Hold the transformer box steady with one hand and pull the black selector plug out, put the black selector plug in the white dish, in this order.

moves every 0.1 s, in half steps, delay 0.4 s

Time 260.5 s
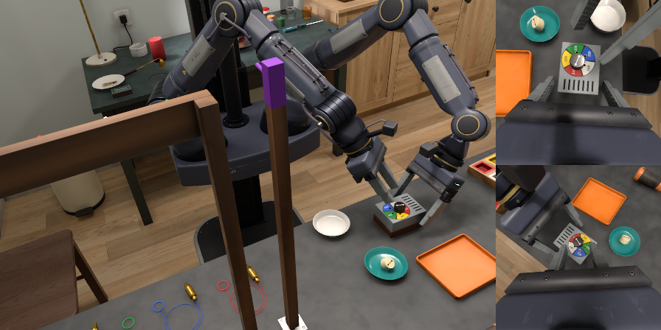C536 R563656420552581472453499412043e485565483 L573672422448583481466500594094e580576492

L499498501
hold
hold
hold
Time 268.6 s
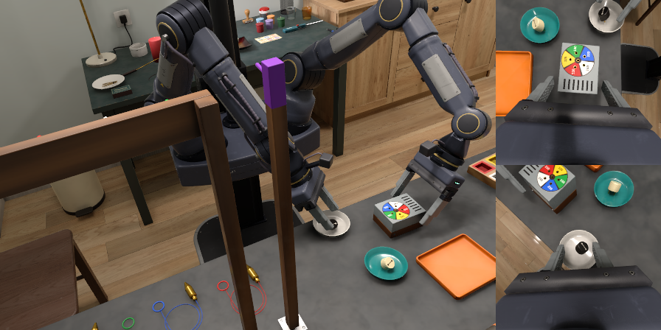C536 R529670421552583480464500407054e458560458 L574669422448583481466500594094e580576492

R482448507 L514448506
R490472504 L507470502
R494488503 L501486501
hold
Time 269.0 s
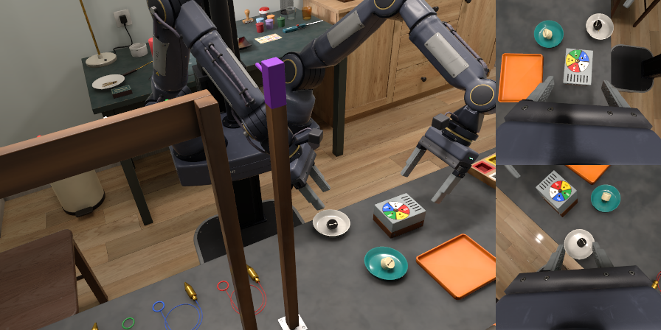C536 R524654423552583480464500407054e453551471 L579654424448583481466500594094e578570497

hold
hold
hold
hold
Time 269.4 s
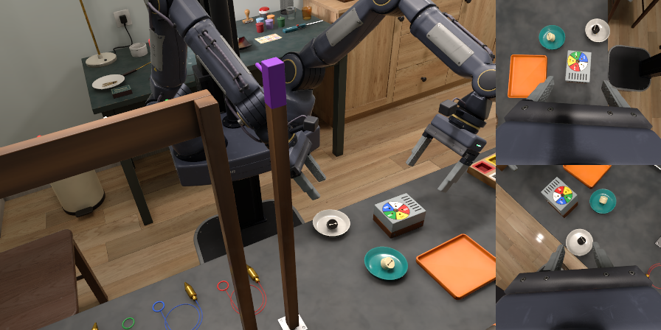C536 R522649424552583480464500407054e450548477 L581648424448583481466500594094e577568499

hold
hold
hold
hold
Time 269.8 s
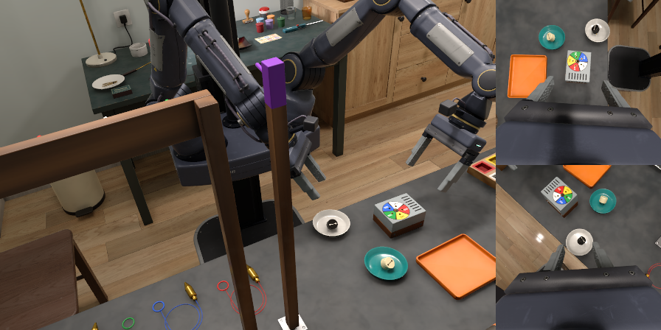C536 R522649424552583480464500407054e450548477 L581648425448583481466500594094e577568499

hold
hold
hold
hold
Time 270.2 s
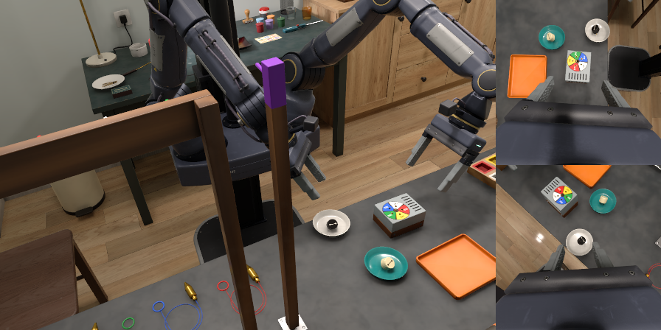C536 R522650424552583480464500407054e450548477 L581648425448583481466500594094e577568499

done
